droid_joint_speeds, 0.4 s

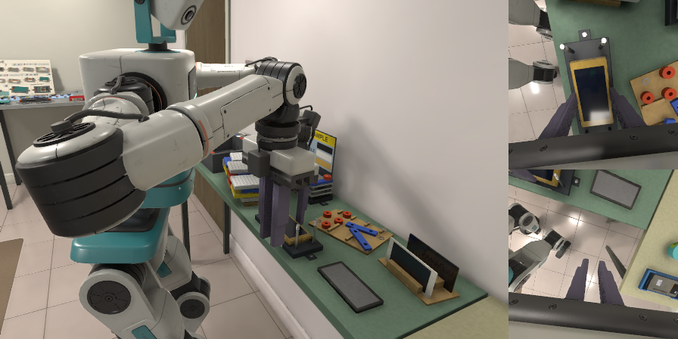R joints 93 85 -79 134 -79 100 20, 299 -336 176, 0 0 -100, 50 -87 0, 20. L joints 95 -3 -109 87 97 -74 19, 386 -65 37, -1 5 -100, 93 37 1, 64. Torso joints 347. Base. Camera 215 -836 500, 9 92 -37, 100 -9 2

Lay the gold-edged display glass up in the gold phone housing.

[0.00, 0.00, 0.00, 0.00, 0.00, 0.00, 0.00, 0.85, 0.00, 0.00, 0.00, 0.01, -0.01, 0.00, 0.01, 0.38, 0.000, 0.000, 0.000, 0.000]
